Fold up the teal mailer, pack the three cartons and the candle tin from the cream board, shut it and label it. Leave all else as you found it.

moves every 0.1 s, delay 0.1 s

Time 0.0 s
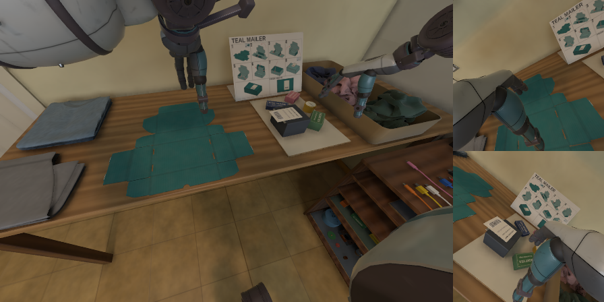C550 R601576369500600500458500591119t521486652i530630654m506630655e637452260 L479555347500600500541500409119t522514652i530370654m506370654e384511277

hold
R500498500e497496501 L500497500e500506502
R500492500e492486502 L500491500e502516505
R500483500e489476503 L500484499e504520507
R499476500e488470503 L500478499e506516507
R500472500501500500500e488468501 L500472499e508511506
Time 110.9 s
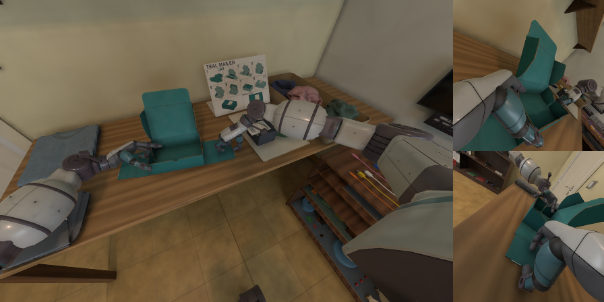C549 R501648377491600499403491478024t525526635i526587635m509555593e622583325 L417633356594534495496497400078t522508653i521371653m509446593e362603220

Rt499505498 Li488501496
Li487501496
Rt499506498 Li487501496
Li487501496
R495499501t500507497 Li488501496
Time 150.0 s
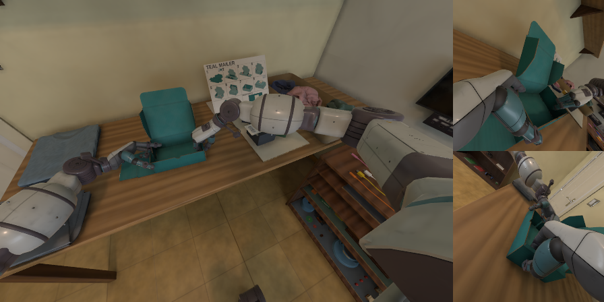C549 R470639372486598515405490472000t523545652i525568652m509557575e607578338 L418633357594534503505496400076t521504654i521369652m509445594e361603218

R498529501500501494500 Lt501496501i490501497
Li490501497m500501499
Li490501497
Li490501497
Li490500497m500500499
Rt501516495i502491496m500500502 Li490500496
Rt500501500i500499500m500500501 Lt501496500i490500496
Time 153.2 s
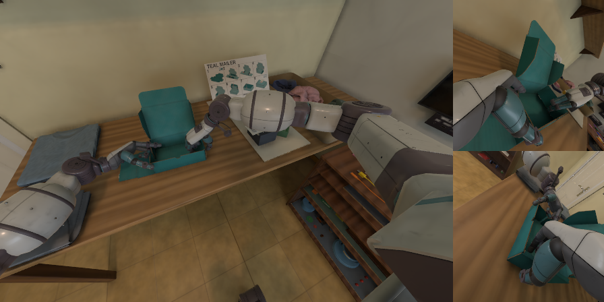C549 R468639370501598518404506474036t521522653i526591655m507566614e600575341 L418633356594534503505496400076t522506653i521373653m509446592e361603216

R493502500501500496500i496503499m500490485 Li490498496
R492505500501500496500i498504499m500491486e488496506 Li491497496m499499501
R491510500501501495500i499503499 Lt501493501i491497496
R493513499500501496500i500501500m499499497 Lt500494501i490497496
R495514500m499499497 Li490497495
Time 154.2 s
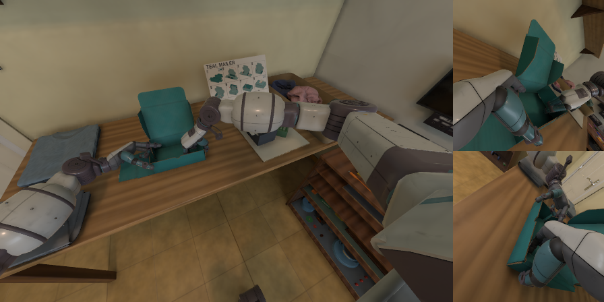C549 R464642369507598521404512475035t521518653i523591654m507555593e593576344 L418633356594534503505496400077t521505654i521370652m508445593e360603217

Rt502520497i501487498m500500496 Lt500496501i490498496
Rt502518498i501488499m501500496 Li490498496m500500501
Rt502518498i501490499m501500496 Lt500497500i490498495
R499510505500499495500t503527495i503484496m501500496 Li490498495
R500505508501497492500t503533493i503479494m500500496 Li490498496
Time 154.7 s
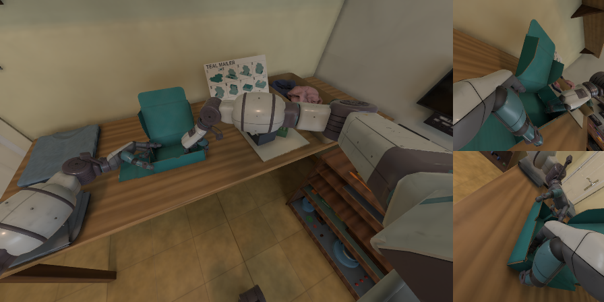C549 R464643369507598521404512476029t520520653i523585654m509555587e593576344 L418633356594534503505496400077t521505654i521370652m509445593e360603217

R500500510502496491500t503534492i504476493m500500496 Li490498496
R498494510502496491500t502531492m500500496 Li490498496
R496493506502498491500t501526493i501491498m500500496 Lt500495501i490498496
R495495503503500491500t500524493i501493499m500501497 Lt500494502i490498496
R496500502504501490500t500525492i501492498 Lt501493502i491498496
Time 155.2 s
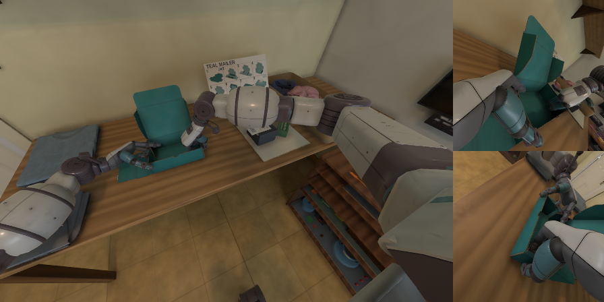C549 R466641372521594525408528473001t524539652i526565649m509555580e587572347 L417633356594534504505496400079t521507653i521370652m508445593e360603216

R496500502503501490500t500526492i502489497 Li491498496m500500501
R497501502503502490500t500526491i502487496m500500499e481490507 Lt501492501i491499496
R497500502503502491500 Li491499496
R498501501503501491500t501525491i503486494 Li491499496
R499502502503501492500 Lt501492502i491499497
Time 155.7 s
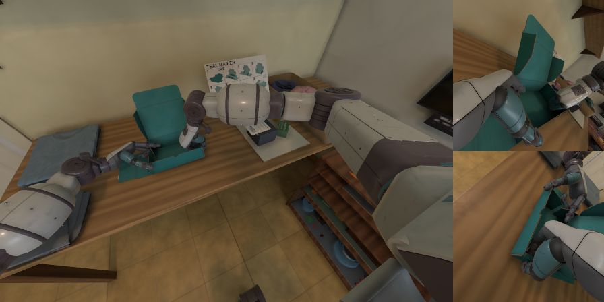C549 R467640373534589529412541476000t523541652i526566651m509556578e580569350 L417633356594534504506496400078t521506653i521370652m508445594e361603216

R499504502503502492500 Li491499496m500500499
R500504501503502491500 Li491499497
R500505501503501490500 Lt501491502i491499497
R500505502503501489500 Li492499497
R501506502 Li492499497
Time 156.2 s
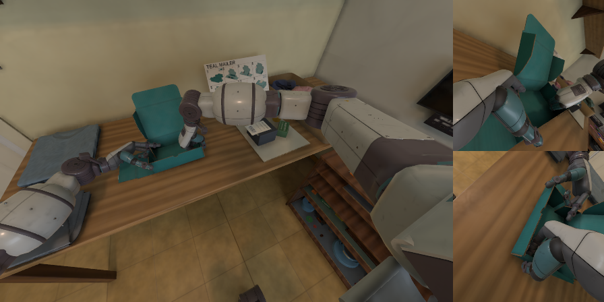C549 R467639373539587531414546479000t523542651i527568651m509556578e578568350 L417633356594534504506496400078t521506653i521370652m509446593e361603216

Li492500497
Li492500497
Li492500497
R502507502501501494500 Li492500497
R503506502499500497500 Li492500497
R503506502499500500500 Li492499497
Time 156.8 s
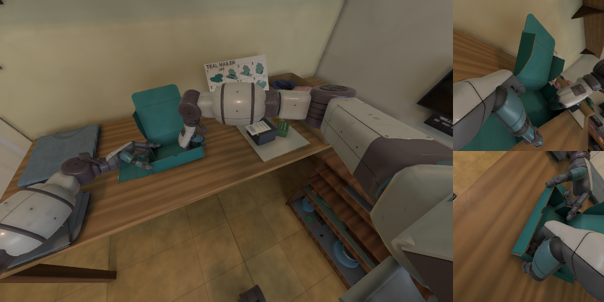C549 R467639373538587531413545478000t523543651i527569651m509556578e579568350 L417633356594534504505496400078t521506654i521370653m509446593e361603216

R503504502499499501500 Li492499497
R504503502498499502500 Li492499497
R504502503497499504500t502521492i501482494 Li492499497
R504502503496498508500i501480492 Li492499496
R505500503496498512500 Li491499496
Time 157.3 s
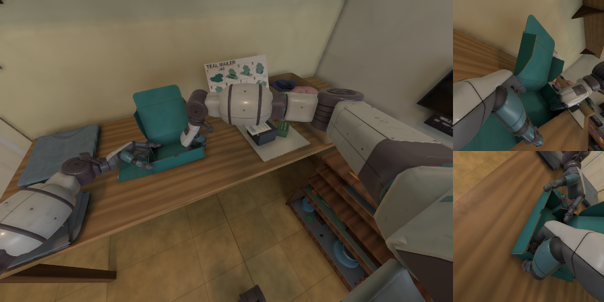C549 R468640373530591528411537475000t523544651i527569652m509556579e584570348 L418633356594534504506496400077t521506654i521370653m509446593e361603216

R506499504495498515500i503482493e530505490 Lt500492501i491499496
R506498504494497517500t503524491i503484493 Li491499496
R505497505494497518500i502486494 Li491499497
R506496504494498518500t503528490i502489495m500497500 Li491499496
R506497504494498519500t504530489i502491496m500497500 Lt499495501i490498496m499500501
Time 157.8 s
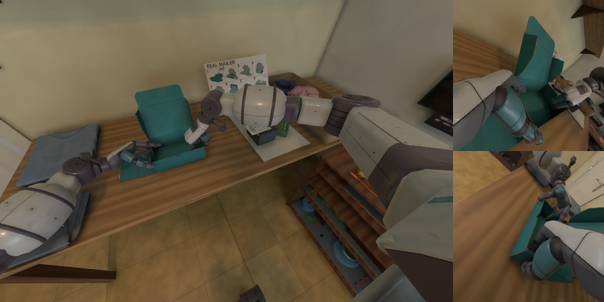C549 R468640373508597521407515468002t522539653i526563651m509560580e595572344 L418633356594534504505496400075t522504654i522371653m509446593e361602216

R507496505493498519500m500497500 Li490498496
R507497505493499519500t504532488i501494497m500497500 Li490497496
R507497505493499519500m500497500 Li489497495m500499501
R506498504493499518500i500496498m500497500 Li488497495
R506497504493499518500m500497500e519515484 Lt498498500i487497495
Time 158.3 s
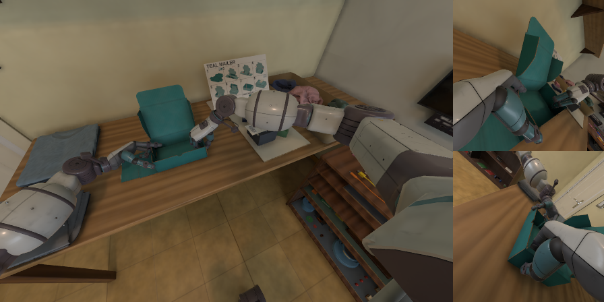C549 R469639373485598513407490463007t522534654i526560650m508563585e604578338 L419633356594534503505496400072t522502654i523372653m508446593e361603216

R506497504493499519500t505535487 Li487497495
R506498504493499519500t505537486 Lt499499500i487496495m500498501
R506499504493498519500t505536487 Lt499500500i487496495
R506499505493499518500i501495498 Li487496495
R505499505494500514500 Lt500501499i486496494
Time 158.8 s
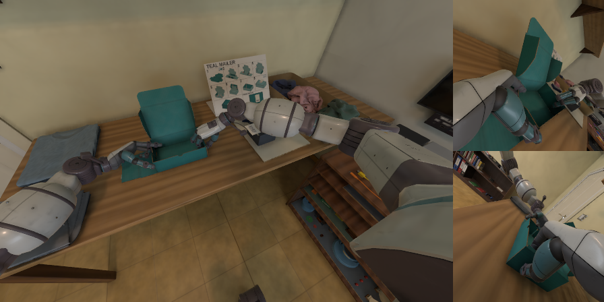C549 R469638373460591503416464461013t522531654i526562650m508567591e609588331 L419633356594534503504496400073t520502654i522371653m509446592e361603216

Lt501504499i486496494
Rt506538487m501493493 Lt501505499i486497494
Li486497495
Rt505533488i503484494 Lt501502500i487497494
Rt505529489i504479492m500498498 Li487497495
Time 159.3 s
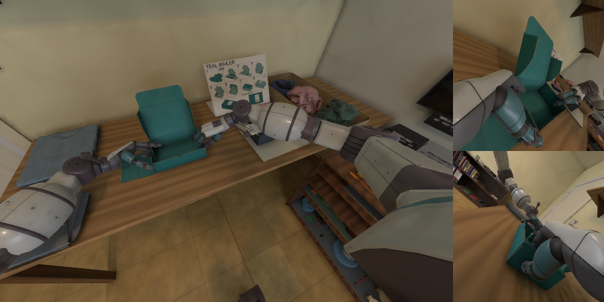C549 R470637374453588500418456462002t523543652i525569653m508561586e610590330 L418633356594534503504496400079t521507653i521370652m509445593e360603216

R497502500 Li487498495
R498502501499498502500i501478490 Li488498495
R500502502499496502500i498478490m500498498 Lt501499501i488498495m499499502
R502503503499494501500 Li488498495
R503503504500494501500 Lt500499500i487498495
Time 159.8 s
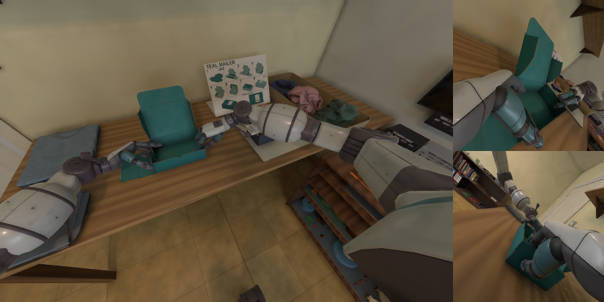C549 R471637374451587498420454461000t526543652i531569654m508559583e609591329 L419633356594534503504496400080t522509653i521370652m509446593e361603216

R503507504i498478490m500499498e497501501 Li487498495
R503514504 Li487498495
R502517504499499501500 Li487498495
R502520504t502526490i505475489m500498498 Li487498495m499499501
R501522504 Li487499495
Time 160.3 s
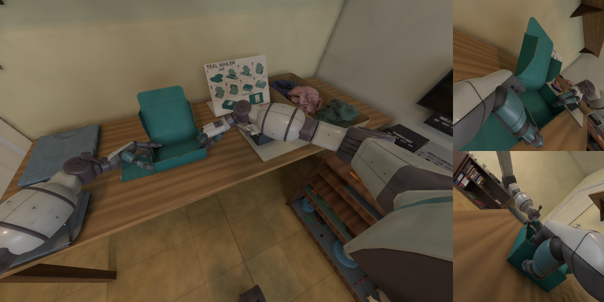C549 R471638375452588496422455457000t523545652i524571654m508559581e608591331 L418633357594534503504496400080t522507653i521369652m508445594e361603217

R502525504 Li487499495
R501526503500500498500 Li487500495m499500500
R500526503501501494500 Li487500496
R499526502502501490500 Li487500496m499500499
R499526502503501489500 Li487500496
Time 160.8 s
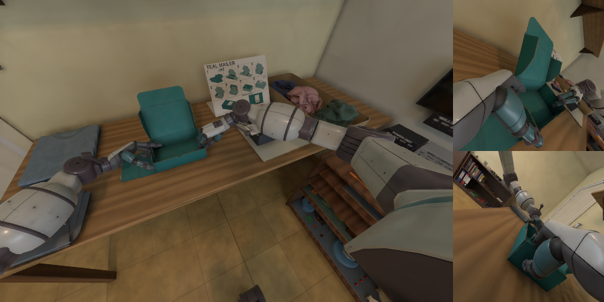C549 R471639376455589499420459457000t523546651i524571654m509559580e607590332 L418633357594534502504496400080t522507653i521369652m508445594e361603218

R499527502503502488500 Li487500496
R499527502503502487500e495489508 Li487500496
R499528502503502488500 Li487501496
R500528502503501490500 Li487501496
R501528502502501492500 Li487501496m500500499
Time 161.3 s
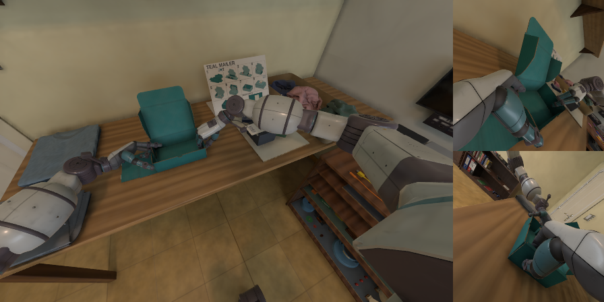C549 R471638376471595507413476457000t523546652i525570653m509557575e606582336 L418633357594534502504496400080t522507653i521370652m508445593e361603218

R501529502501501492500 Li487500496m500501500
R501529503500501493500 Li487500496
R501529503500500495500 Li488500496
Li488500496
Li488500496m500499500
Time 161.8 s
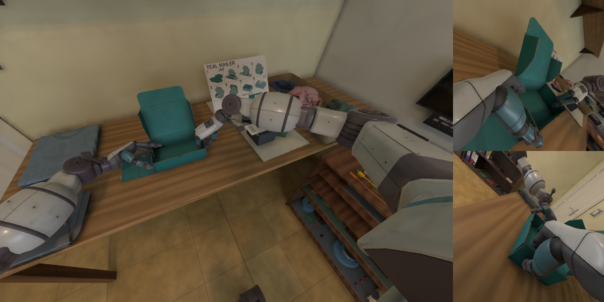C549 R471639376478597511411484458000t523546652i525570653m509556573e605580338 L418633357594534502504496400079t522507653i521370653m508446593e361603218

Li488500496
R501529503499500496500 Li488499496
R500529502501501492500 Li489499496
R500529502502501490500t501516494i503484494m500500503 Li489499496
R500529502t500504499i500496499m500500501 Li489499496
Rt500499500i500501500 Li489499496
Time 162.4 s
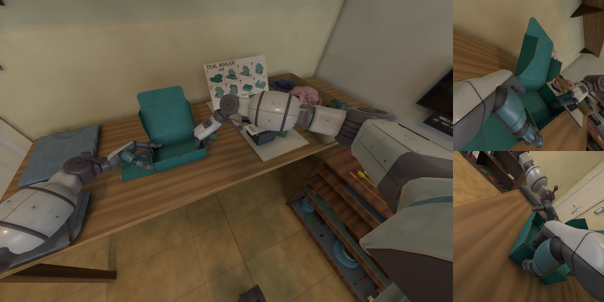C549 R471639376484598514409491459000t523546652i525570653m509556573e603578340 L418633357594534503504496400079t521507653i520371653m509446593e361603218

R502529502499500496500 Li489499496
R502528502i500501500m500500502 Li489499496
Rt500501499i500501500m500500502 Li489499496
Rt500497499i499505500m500499503 Li489499496
R503527503498500498500t499492500i498509501m500498510 Lt500499500i490499496
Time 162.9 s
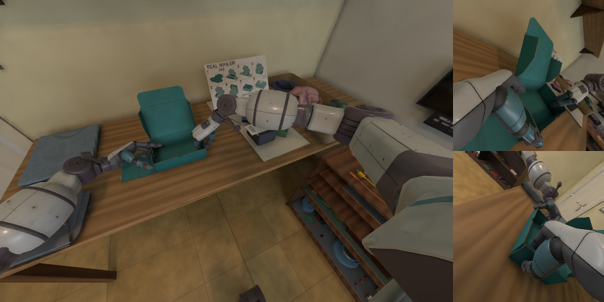C549 R470639375487598515409494459000t523543652i525571653m509555570e602577340 L418633357594534502504496400079t521508653i520371653m509446593e361603218

Rt499490501m500499516 Li490499496
Rt498492501i499506501m500501523 Li490499496
Rt499497501m500505525 Li490499496
Rm500504527 Li490499496
R501530502i500501500m499504523 Lt500498501i490499496
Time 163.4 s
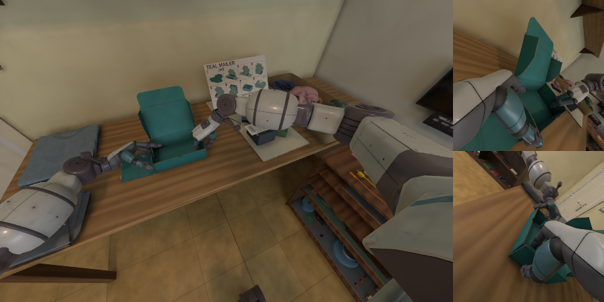C549 R471638376486598516409494459015t521533653i523581655m509554580e603577340 L418633357594534503504496400080t521508653i520371652m509446593e360603218

Rt500501500m499503525 Li490499496
Rm498505524 Li490499496
Rm498506524 L499515499i491499496
Rm498509524 L501513496i491499496
Rm499510523 L502513496494496497500i491499496
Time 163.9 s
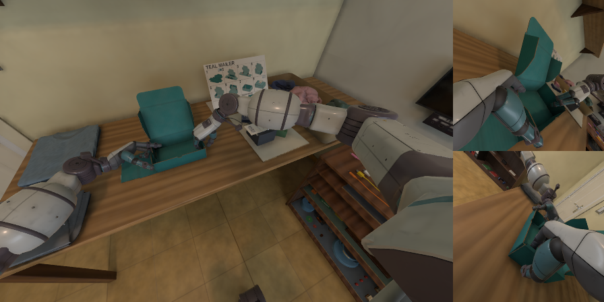C549 R471637376484597516409492459012t521533653i523582655m508550587e604577339 L418633357594534503504495400080t521507653i520370652m509445594e360603217

Rm499511524 L503513498494493497500i491499496
Rm499512524 L503513501494492496500t500501500i491500497m499501499
Rm499512524 L503513502495491496500i492500497
Rm500513523 L503514502495490497500i492500497
Rm499513523 L503514502495490497500t501497500i492500497
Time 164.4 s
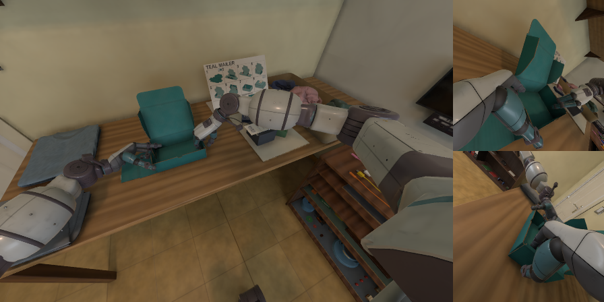C549 R471637376483597516409491459013t521533653i523582655m508551589e604577339 L420632357594533511514494401083t520511653i520370652m508445593e358602212

L502514504495492497500t502495501i492500497
Rm497513523 L500514506t503494501i492500497
L497514507t503494501i492500497
L496515508t502494501i492498496
L495515509t502494501i492497496m500499501
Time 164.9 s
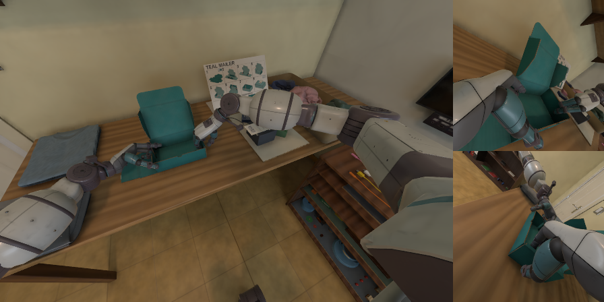C549 R472637376483597516409490459013t521533653i523582655m509552591e604577339 L420632358593533518521494402080t521510652i521372653m508447592e358602212

L494515510i492496495
Rm498512521 L494516510t502494502i492494495m501498502
Lt502493502i492492494
L496517506i492491493m500498502
Li492490493
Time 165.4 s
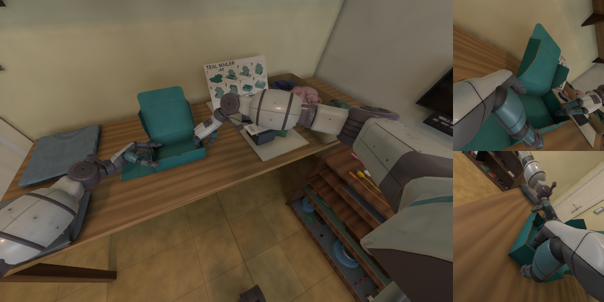C549 R472637377483597515409490459014t521533653i523582655m507553592e604578339 L420633360593533518521494402079t522510652i521376654m509446592e358602214

Lt501491503i492489493m500498502
L497517506495498496500i492489493m500498503
Rm500511520 Li491488492e500500502
L497517507t500489502i491488492
Rm500510519 Lt500488502i491489492
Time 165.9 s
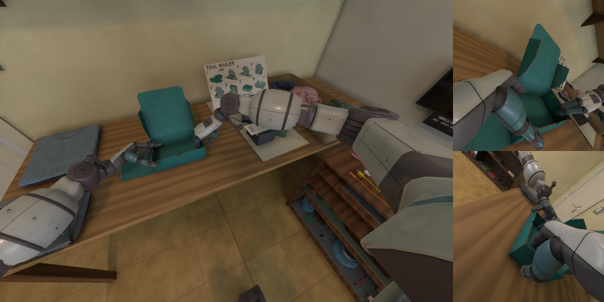C549 R471637377483597515409490460014t521533653i523582655m507553592e604578340 L419633360593533518521494402081t522510653i521373653m509445593e358602214

R495535500 Li492489492
R495533500i501500500 L497517506t500490502i492490493m499499502
R496529500 L498517504i492490493
R495526500 L499516503i491490493
R495523499i500501500m500509518 L499516502t499491502i491490493
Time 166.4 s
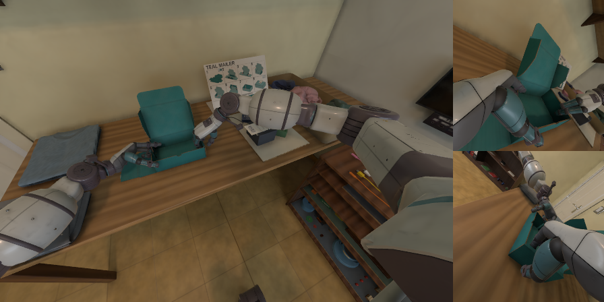C549 R472637376484598515409491459014t521533653i525582655m506554593e604577339 L420633359593533518521494402078t522507653i522371653m508445594e358601212

R495519499e491499505 Li490491493
R494515499 L499516503i490492493m500500499
R494511499i501500500m501508515 Li490492493
R494508499i501500500m501508514 Lt498492501i489492493
R495504500i502500500m500508513 Li489492493m500501499
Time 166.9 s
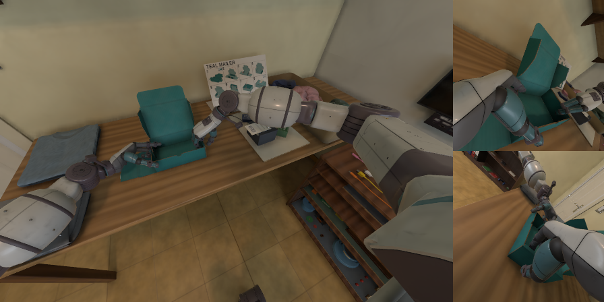C549 R472635375486598514409493459015t521533653i526583655m505555599e604575339 L420632358593533518521494402079t522506654i522370653m508445594e358601211

R496502500m501505510 Lt498493501i489492493
R498503502m499503504 Li489492493m500501498
Ri499501500m499494489 Lt498495501i489492493
Ri500501500m498494485 Lt498496501i489492493
Ri499502500m497492489 Li489493493m500501499
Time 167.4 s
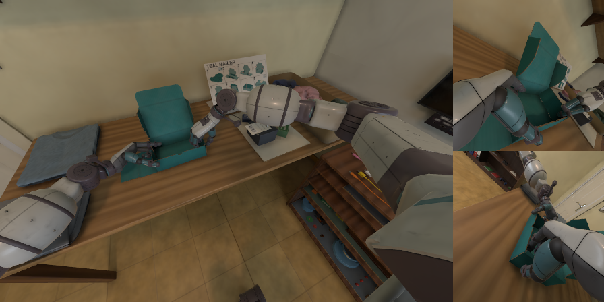C549 R471634374488598514409495459016t521533653i529581655m505560605e603575340 L421632358592533519522495403077t522505654i522370652m508445593e358601211

Ri499501500m497498495 Lt498497501i489493493
Ri498500500m498499497 Li488493493
Rm499499497 Li488493493
R499504502i497500500m499499497 Lt499496500i488493493
Rm498500498 Li488493493
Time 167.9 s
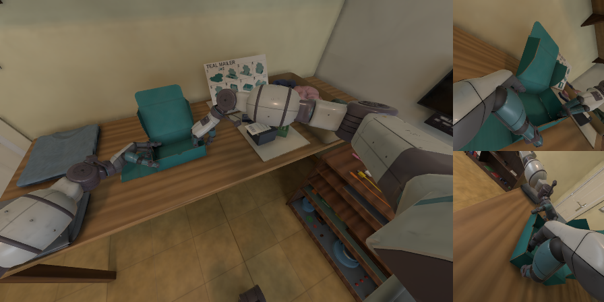C549 R471634374488598514409495459014t521533653i529582655m502554594e603574340 L421632358592533519522495403078t521507654i522370652m509446593e358601211

Ri497500500 Li488493493
Rm498501500 Lt499498500i488493493
Li488494493
Ri496500499 Lt500499500i488494493
R497505502500500495500t500503500i501500499 Li488494493
R495508502501500487500t500505500i503500500 Lt500499500i488494493
R493509501501501482500i503502500 Lt500499501i488494494
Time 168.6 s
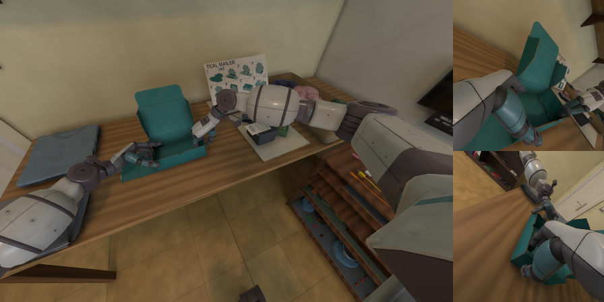C549 R471635374490599514409497459014t522534653i528583655m501553592e602574340 L421632358592534519522496403077t521506653i521370652m509446593e358601211

R493509501502501479500t500504500i501502500m499501501e466485517 Lt500499501i488494494
R494510501502501479500t500502499i500497499m499501501 Li488494494
R494511502502501479500t500503499i500495499m499500499 Li489493493
R495510502501501483500m499500497 Lt501497500i489493493
R496506502502500489500 Li488493493
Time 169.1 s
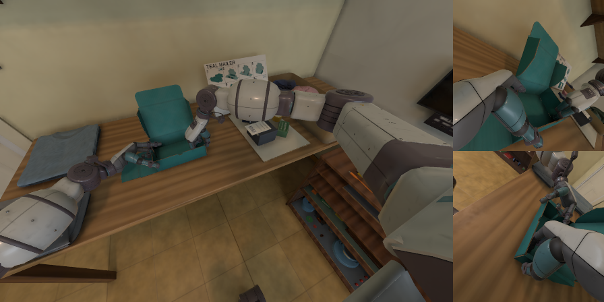C549 R470639374523596517412528461008t522540652i531583654m501554592e586569348 L421633358592534519522496403080t521508653i521370653m509446593e359601211

R497504501502500493500t500502499i499498499m501501498 Lt501497501m500500501
R498504501502500495500t500504499i498497499m503501498 Li488493493
R498504501502500495500t501505499i497497499 Li488493493
R498504502502500495500i497496500m503500499 Li489494494
R497504501502500495500t501506499i498496500m503500499 Lt501496501i489494494
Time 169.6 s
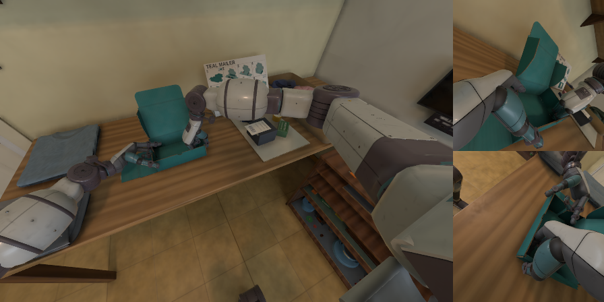C549 R470640375535591520417541462006t521541652i529580653m504555587e578567350 L421633358592534519522496403080t521509653i521370652m509446593e358601211

R497504501502500495500t500507498i498495499 Li489494494m499499500
R497504501500500499500t500509498i499494499m502500499 Li489494494
R498502502498500505500t500510497i499494498m501500499 Lt501496501i489494494
R499502502496500509500t501511497m501500499 Li488494494
R501502503495499511500t500512497i500494498m501500499e519504495 Li488494494
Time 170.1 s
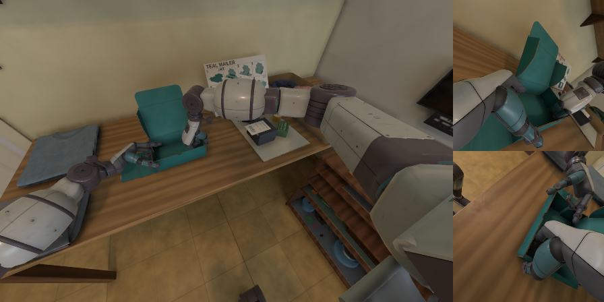C549 R471640375536591521417541463001t521544651i526575653m507554586e580568350 L421633358592534519522496402080t522508653i521370652m508446593e359601211

R500501503493499512500t500511497i500494498m501500499 Li488494494
R501500503493499514500t500512497i500493499m501500499 Li488494494
R502500503492500516500t500514496i500493498m501500498 Li488494494
R504500504492500517500t500517495i501493498 Lt500496500i488494493
R504501505492500517500t500520493i501492497 Li488494493
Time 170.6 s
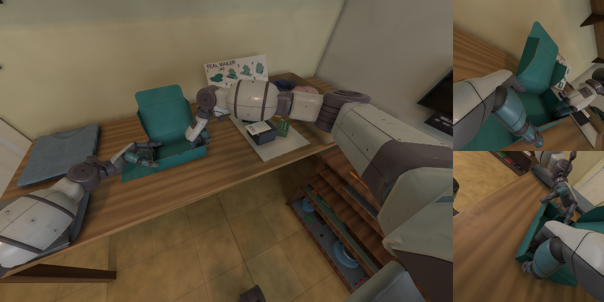C549 R470639374514598510411517458002t521542653i525571652m508557586e590572346 L421633358592534519522496402079t522508653i522370652m508446593e359601211

R505501506492500517500t500522493m500499498 Li487495494m500499501
R506501506492501517500t500524492i501492498m500498498 Lt499498500i487495493
R507501506492501517500t500526491i501492498m500498498 Li487495494
R507501506492501517500t500528490i501492497m500498498e521515486 Li487495494
R508501507492501517500t504526491i502489495e519515486 Lt500498501i488495494
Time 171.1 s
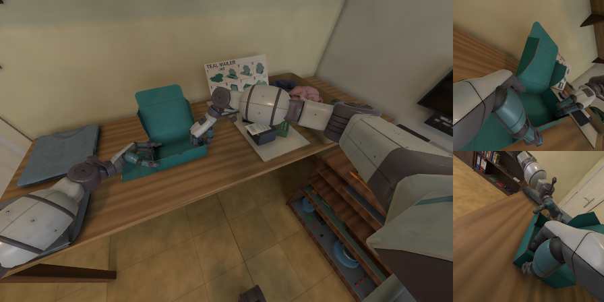C549 R471638374490600499411491456006t520539653i525568652m508563590e597579341 L421633358592534519522496403077t521506653i521370652m508446593e359601211

R508502507493501517500t504527491i502488495e517516486 Lt500497501i488495494
R507502506493501516500t504529490 Li487495494
R506503505493501513500t504531489m501495496 Lt500497501i487495494
Rt504532488i502490496 Li487495494
Rt504534487i502486494m500496498 Lt500497501i487495494
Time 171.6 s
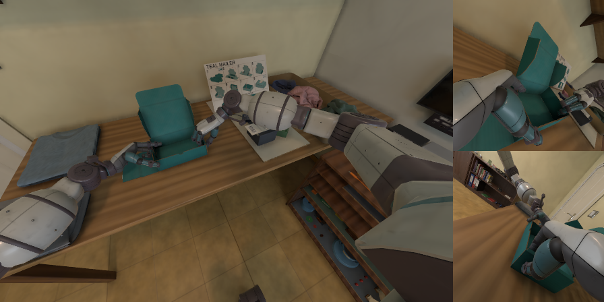C549 R471637375471595491415470457005t521539654i525566651m508564588e601584337 L421633359592534519522496402076t521504654i521370652m508445593e359602211

Rt504528489i504480491m500498498 Lt501496501i487495494
R498503502499501501500i504479491 Li487495494
Rm500499498 Lt501497500i487496494
Ri502478490m500499498 Li487496494
R498504501 Lt501498500i487496494
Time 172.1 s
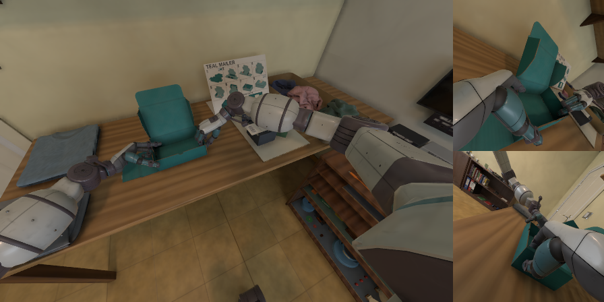C549 R472637376468594489415466459000t521545652i526569652m508559584e602585336 L421633358592534519521496402076t521504654i521370652m508445593e359602211

R500510502m500499498 Li487496494
R501517503 Li487496494
R501520503m500499498 Lt501498501i487496494m500500501
R500524503t504528489i503479491 Li487496494
R500527502 Lt501498501m500501500
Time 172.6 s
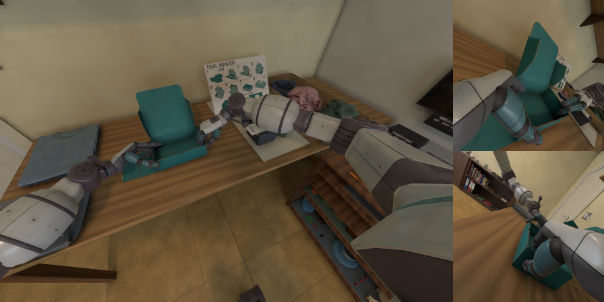C549 R472638377467594489416466459000t521546652i525570652m508560582e602586336 L421633359592534519522496402076t522504654i521369652m509445594e359602212

R500530502499500498500 Li487497494
R498531502501500493500 Li487497494m500501499
R497531501503500488500 Li487497495
R496532501504500485500e489491509 Lt501499500i488497495m500500498
R496533500504500485500e488491510 Li488498495
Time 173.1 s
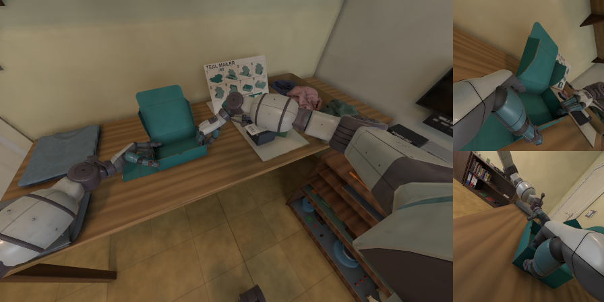C549 R472638377473596494413473458000t521548651i524571653m508560580e601584338 L420633359592533519521496402076t521504654i521369652m509446594e359602213

R496533500504500485500i504478491m500497500 Lt501500500i488498495
R496534500503500487500 Li488498495m500501498
R497534500502500489500 Lt501500500i488497495
R498533500500500491500 Lt501500500i488497495m499501498
R498533500500500493500 Li489497495
